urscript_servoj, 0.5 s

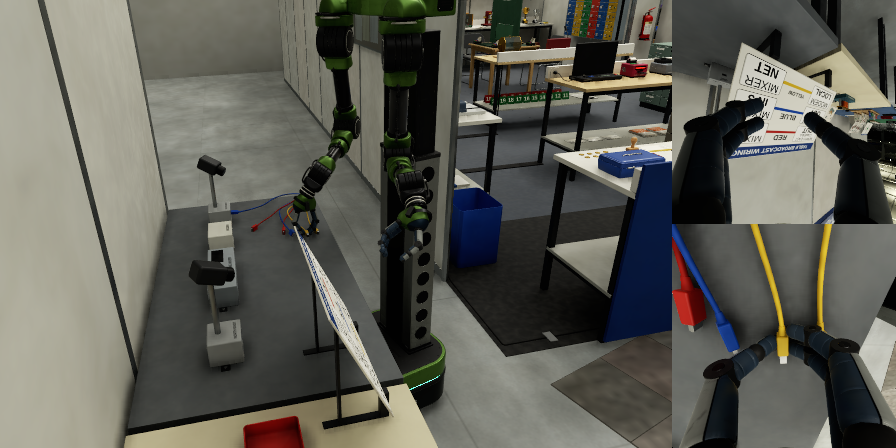R joints -42 -23 103 -35 -55 -115, 310 -76 17, 0 4 -100, -99 13 0, 9, tips 0 -15 145, 12 11 146, -12 11 147. L joints 62 -18 119 -8 -37 -106, 345 589 230, 76 31 -57, -37 93 0, 44, tips 0 31 145, 12 -30 146, -12 -30 147. Torso joints 816. Base. Camera 1042 1612 899, -41 -81 -42, -88 47 -3
servoj([-0.7336, -0.4084, 1.7969, -0.6058, -0.9639, -2.0153]) # right
rq_move(236) # right
set_thumb([0.000, -0.015, 0.145]) # right
set_index([0.012, 0.011, 0.146]) # right
set_middle([-0.012, 0.011, 0.147]) # right
servoj([1.0896, -0.3143, 2.0768, -0.1333, -0.6493, -1.8472]) # left
rq_move(166) # left
set_thumb([0.000, 0.031, 0.145]) # left
set_index([0.012, -0.030, 0.146]) # left
set_middle([-0.012, -0.030, 0.147]) # left
set_torso([0.816])
set_base([0.000, 0.000, 0.0000])

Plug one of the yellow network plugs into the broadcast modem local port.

servoj([-0.7313, -0.4272, 1.8675, -0.5877, -0.9991, -2.0484]) # right
rq_move(255) # right
set_thumb([0.000, 0.000, 0.138]) # right
set_index([0.012, -0.001, 0.141]) # right
set_middle([-0.012, -0.003, 0.141]) # right
servoj([1.0902, -0.3145, 2.0777, -0.1322, -0.6498, -1.8482]) # left
set_base([0.000, 0.000, -0.0002])
